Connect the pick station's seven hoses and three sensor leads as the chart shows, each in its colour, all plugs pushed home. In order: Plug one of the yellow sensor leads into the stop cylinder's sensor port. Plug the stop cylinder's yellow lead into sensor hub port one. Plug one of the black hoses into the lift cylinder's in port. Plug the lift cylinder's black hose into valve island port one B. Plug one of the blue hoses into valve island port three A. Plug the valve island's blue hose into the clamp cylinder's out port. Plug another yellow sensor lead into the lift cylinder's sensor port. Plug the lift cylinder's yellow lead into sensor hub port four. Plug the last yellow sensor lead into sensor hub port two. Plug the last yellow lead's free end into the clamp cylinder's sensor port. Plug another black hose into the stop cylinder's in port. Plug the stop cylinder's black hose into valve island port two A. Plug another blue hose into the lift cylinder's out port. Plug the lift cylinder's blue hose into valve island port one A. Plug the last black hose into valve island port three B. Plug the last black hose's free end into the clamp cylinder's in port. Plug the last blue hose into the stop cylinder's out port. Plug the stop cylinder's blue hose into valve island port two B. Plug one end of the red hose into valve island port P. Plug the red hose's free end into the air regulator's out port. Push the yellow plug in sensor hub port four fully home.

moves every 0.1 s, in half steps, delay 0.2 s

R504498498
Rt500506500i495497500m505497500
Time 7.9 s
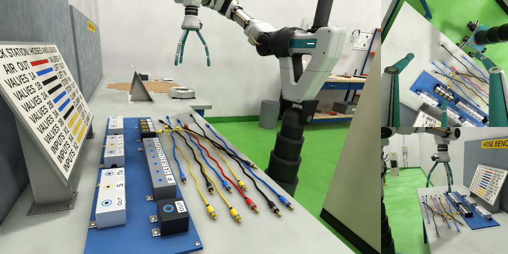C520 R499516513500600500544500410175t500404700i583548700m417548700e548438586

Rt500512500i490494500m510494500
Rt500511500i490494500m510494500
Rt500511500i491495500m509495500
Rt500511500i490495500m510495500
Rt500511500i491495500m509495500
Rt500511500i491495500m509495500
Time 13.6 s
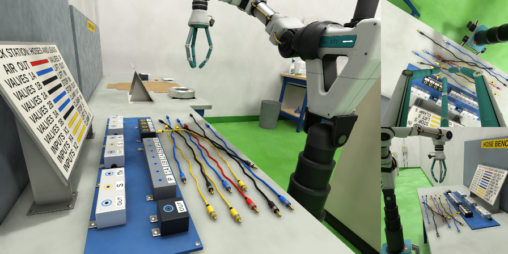C520 R507516478500600500529500404024t500482699i516510700m484510700e567438543

hold
R504496498
Re504516504
Re504524502
R502496498e504534502
Re504538502
Re506542500
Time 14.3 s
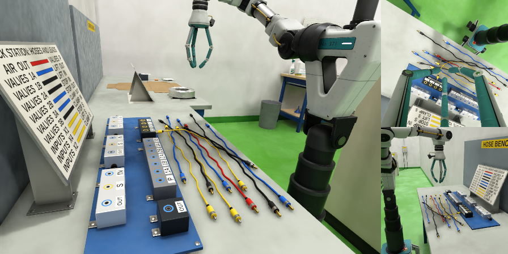C520 R507516478500600500529500404024t500482699i516510700m484510700e568439543

Re506546500
Re504548498
Re504548498
Re502548498
Re500546498
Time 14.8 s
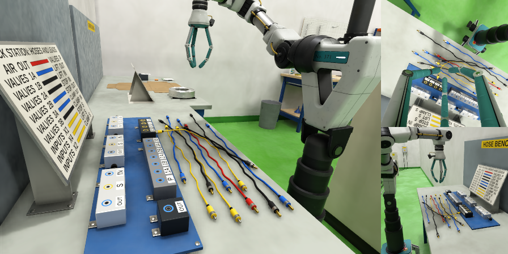C520 R507516478500600500529500404024t500482699i516510700m484510700e568446542

Re500542498
R504500498e498536500
R504500498e498530500
Re498522502
hold
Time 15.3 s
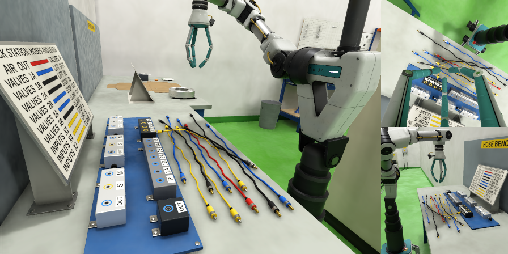C520 R507516478500600500529500404024t500482699i516510700m484510700e569454541

hold
hold
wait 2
R502498500
R504498504
R503498510498502500500
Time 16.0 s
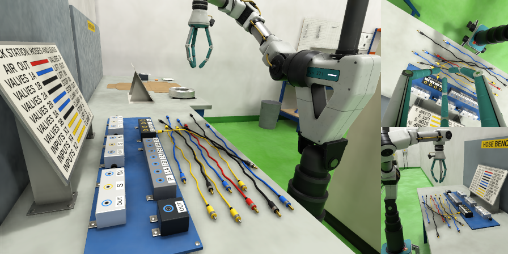C520 R507516478500600500529500404024t500482699i516510700m484510700e569456541

R505500516496502500500e511522519
R507500522494502500500e517526525
R509502526492502500500e519528527
R508502528492502500500e520534531
R510504533490502499500e522538533
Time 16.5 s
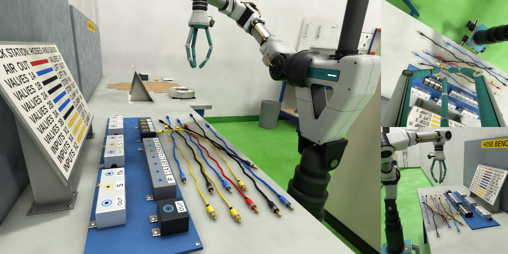C520 R507516480500600498528498404024t500482699i516510700m484510700e570458543

R510508535490502499500e522544535
R510510535488502499500e524550537
R512514535486500499500e522558539
R512518533484498497500e520564539
R512520529484496497500e516568539
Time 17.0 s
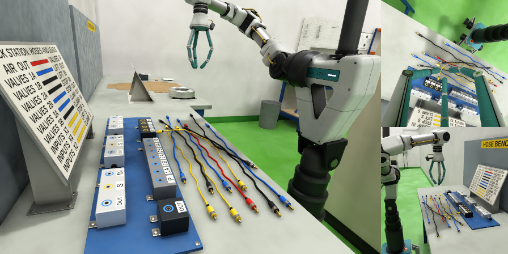C520 R509518487500600491527491404024t500482699i516510700m484510700e575465549

R513524525484494497500e512574537
R513528519482492497500e508578534
R511532511480490497500
R510534505480488497500
R508534494480484497500e487588521
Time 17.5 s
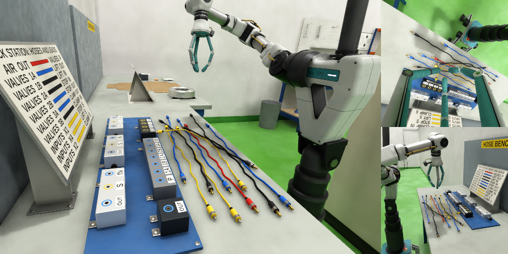C520 R511521492502598480528481406024t500482699i516510700m484510700e579477556

R507534484480480497500e479590517
R503534474480476497500e469586510
R502534466482474499500e462584504
R500530456484470499500e452578497
R499526446484468501500e444570493
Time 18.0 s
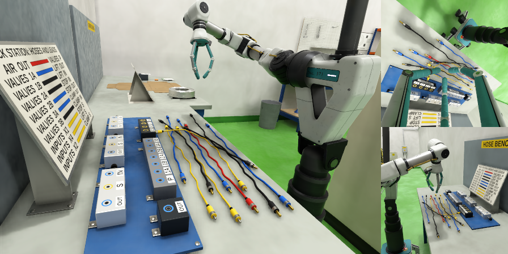C520 R513529490507593465538465414024t500482699i516510700m484510700e576495561

R499522438486464501500
R498518434488462503500
R498514430490458503500
R496508426492458506500e424532466
R496504424496456508500e430510466
